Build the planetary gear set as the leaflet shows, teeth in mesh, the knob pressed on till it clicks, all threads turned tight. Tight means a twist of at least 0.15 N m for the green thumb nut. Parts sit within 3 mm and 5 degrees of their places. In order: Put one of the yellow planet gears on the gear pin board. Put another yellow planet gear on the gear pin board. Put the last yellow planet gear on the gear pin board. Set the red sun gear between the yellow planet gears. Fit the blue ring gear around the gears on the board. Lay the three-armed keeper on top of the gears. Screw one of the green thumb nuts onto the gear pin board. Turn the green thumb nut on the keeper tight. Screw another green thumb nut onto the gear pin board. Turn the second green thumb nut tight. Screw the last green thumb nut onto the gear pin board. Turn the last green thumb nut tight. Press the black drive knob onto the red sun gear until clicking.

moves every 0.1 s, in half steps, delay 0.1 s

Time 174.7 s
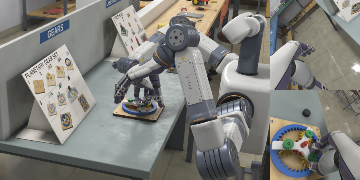C521 R518691702499600500575500566019t514529625i524562625m506563626r490541566l479539560e555616735 L510620542500600500596500472096t515512623i521394624m504394625r487393622l472396602e560641500

R500500500500616500500r500500497e520512532
R502500501500616500500r500500497l501500497
R500500500500614500500
R500500500499616502500r500500497
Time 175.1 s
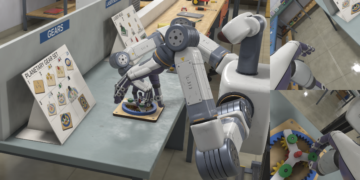C521 R518692701500600501598500480016t515531624i524562625m506562625r490540562l479539556e558619741 L510620542500600500596500472096t515512623i521394624m504394625r487393622l472396602e560641500

R500500500499616502500r500500497l500500498e569512569
R502500501499616502500
R500500500498614499500e588516567
R500500500500616500500i498491497r499501498l500501499
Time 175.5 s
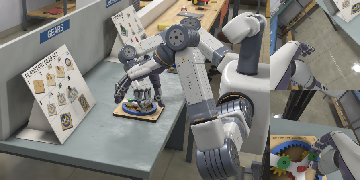C521 R518692702500600501552501414016t515531624i524562625m506562625r491540559l479539553e572621754 L510620542500600500596500472096t515512623i521394624m504394625r487393622l472396602e560641500

R500500500499616502500e595512552
R500500500499612502500
R500500500499604502500r500501499l500501499
R498500499499570502500
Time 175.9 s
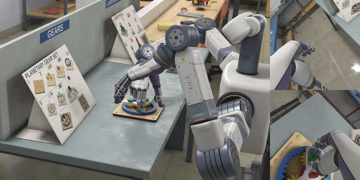C521 R518692702501600501472501404016t515531624i524562625m506562625r490541557l479540552e590622764 L510620542500600500596500472096t515512623i521394624m504394625r487393622l472396602e560641500

R498498499499530502500
Rr500501499l500501499
hold
hold
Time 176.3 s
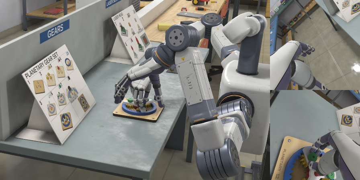C521 R518692702500600500444500417016t515531624i524562625m506562625r490542556l478541551e595617764 L510620542500600500596500472096t515512623i521394624m504394625r487393622l472396602e560641500

Rt501511497i499495498m500495498
R498498499500494500500t500502500i500499500m500499500e498512504
R498494499501462498500t500498500i500502500m500502500e482538509
R500492500501426498500t500497500i500504500m500504500
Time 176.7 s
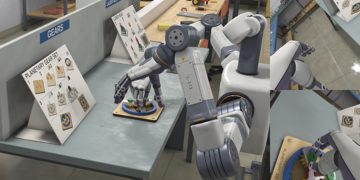C521 R518691701500600500447500415018t515529625i524563625m506562626r490542556l478542551e595618764 L510620542500600500596500472096t515512623i521394624m504394625r487393622l472396602e560641500

R499492502500402500500
R500494500500390500500
R501496498498388499500
R499498497499384497500i500501500m500501500r500498503l500500503e407504449
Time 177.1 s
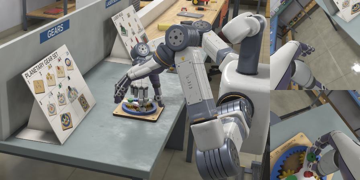C521 R518690702499600501514501401024t515527624i524566625m506566626r490542556l478542551e584626763 L510620542500600500596500472096t515512623i521394624m504394625r487393622l472396602e560641500

R500502500501382498500r500498506l500499503
R501502498503384499500r500499505l501498506e416492435
R501500498503384499500r500500503l501499504
R500500500503384499500m501500500r500500502l500500503
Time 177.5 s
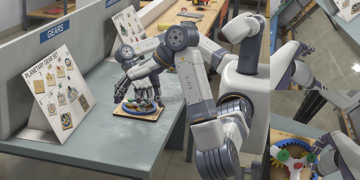C521 R518690701499600499576500435025t515527624i524567625m506567626r490540561l478540554e566627752 L510620542500600500596500472096t515512623i521394624m504394625r487393622l472396602e560641500

R500502500503382499500r500500502l500500502e451488445
R500502500503384499500r500500502e464456441
R500500500503384499500r500500502e479436441
R502502501502384501500r500500502l500500501e491442454
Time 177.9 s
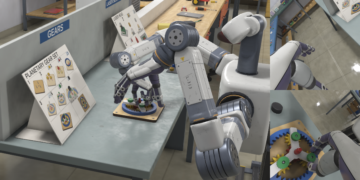C521 R518690701500600499597501523025t515526624i524567625m507567626r490540564l478540558e556623740 L510620542500600500596500472096t515512623i521394624m504394625r487393622l472396602e560641500

R502506501502384501500r500500502
R501510503502386501500l500499501e507478495
R499510502503414499500e508486502
R500504500501456498500e504492500
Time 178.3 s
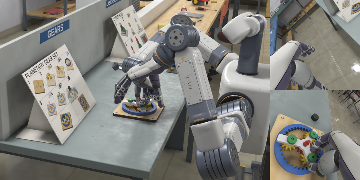C521 R518691702500600499550501586025t515526624i524567625m507567626r490540566l478539559e556615735 L510620542500600500596500472096t515512623i521394624m504394625r487393622l472396602e560641500

Rl501500500
hold
hold
R499502502499506502500t500506500i500496500m500494500
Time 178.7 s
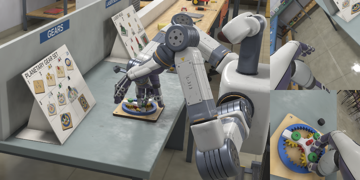C521 R518691701501600500541500591025t515526624i524567625m507567626r490540566l479539559e557614735 L510620541500600500596500472096t515512623i521394624m504394625r487393622l472396602e560641500

R500502500499516502500
R500502500500548500500i500496500m500494500
R500500500500582500500t500500499i500495500m500500499
R499502502500604500500t501503499i499500500m500497499e491518500
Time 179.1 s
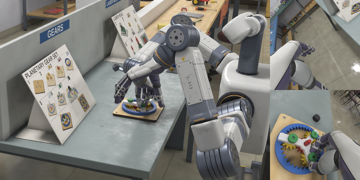C521 R518692701500600500561501579019t514529625i524563625m507563626r490540566l479539559e556615735 L510620541500600500596500472096t515512623i521394624m504394625r487393622l472396602e560641500

R499502502500612500500t502510497i499498499m499494497r500500499l500500499
R500500500500616500500t503517496i499496498m499491497r500500497l500500497
R500500500500616500500t503520495i499492498m499489496e518512531
R500500500498616499500t502518495r500500497l501500497
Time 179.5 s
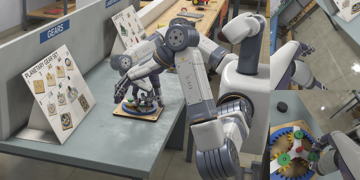C521 R518692701499600500599501511017t515530624i524563625m506563626r490540564l479539558e556619737 L510620542500600500596500472096t515512623i521394624m504394625r487393622l472396602e560641500

R500500500498614499500r500500497l501501498
R502500501500614500500i498492497l501501498
R500500500500614500500r500500497l500500498e570510567
R500500500499614502500
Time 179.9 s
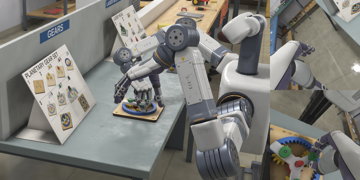C521 R518692702500600501575500434016t515531625i524562625m506562626r490540561l479540555e564620747 L510620542500600500596500472096t515512623i521394624m504394625r487393622l472396602e560641500

R500500500499614502500t501515495i499494498m500491496r500501497l500500498e589510565
R500500500499616502500t500512496i499495498m500493497l500501498e593512560
R500500500500614500500t500513496i499494498e591510551
R500500500499612502500t501515496m500492497r499501498l500501499
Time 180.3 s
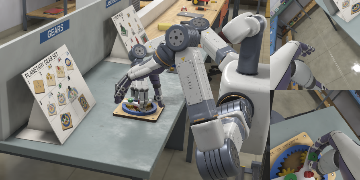C521 R518692702500600501502501400017t515530624i524563625m506562626r491541558l479540552e581622760 L510620542500600500596500472096t515512623i521394624m504394625r487393622l472396602e560641500

R498498499499604502500t501517495i499493498m500491496l500501499
R498498499497572501500t501518495i499492498m499490496r499501499
R498498499497532501500m499490496r500502499
hold
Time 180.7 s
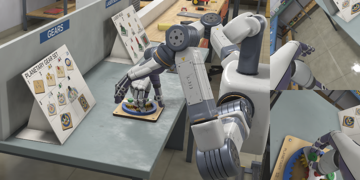C521 R518692701500600500445500417017t514530625i524562625m506562626r490542556l478541551e594617763 L511620541500600500596500472096t515512623i521394624m504394625r487393622l472396602e560641500

hold
hold
Rt501511497i499496499m500494498e501506503
R498498499500494500500t500502500i500499500m500499500e498520508
R498494499500462500500t500498500i500502500m500502500e480538508
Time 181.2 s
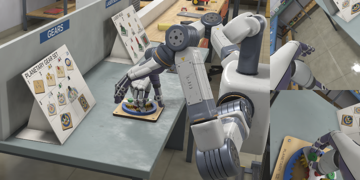C521 R518692701500600500444500417016t514530625i524562625m506562626r490543556l478542551e595617763 L510620542500600500596500472096t515512623i521394624m504394625r487393622l472396602e560641500

R497492501502426501500t500497500i500504500m500504500
R499492502500402500500t500497500i500504500m500504500
R500492500501392498500t500497500m500503500
R501496498501386498500
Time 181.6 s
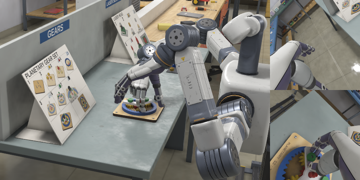C521 R518690702499600501484501401024t515527625i524566625m506566626r490543556l478542551e588624764 L510620542500600500596500472096t515512623i521394624m504394625r487393622l472396602e560641500

R499498497501384498500t500499500r500498504l500500503
R501500498499382497500t500501499m500500499r500499503l500499503
R501500498501382498500r500498507l501498506e416492435
R500502500501384498500i499500500r500499504l500499503
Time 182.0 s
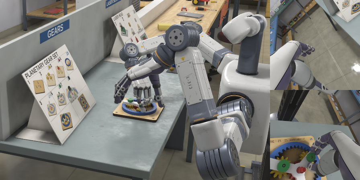C521 R518690702499600500562500421026t515526625i524567625m506567626r490542559l478541553e570628755 L510620542500600500596500472096t515512623i521394624m504394625r487393622l472396602e560641500

R500500500503384499500r500500504l500500503e439484437
R500502500503384499500r500500502l500500502
R500500500502382501500r500500502e466456441
R501502498503382499500e479440443
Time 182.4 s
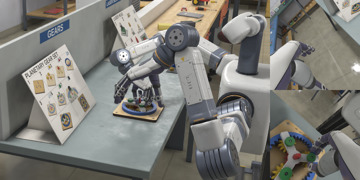C521 R518690702499600499600501492025t515526624i523567625m506567625r490541563l478540557e558625743 L510620542500600500596500472096t515512623i521394624m504394625r487393622l472396602e560641500

R500502500503384499500r500499502l500500501e489442453
R502506501503384499500
R501510503502384501500e509478495
R500508500500412500500l501499501e510486503
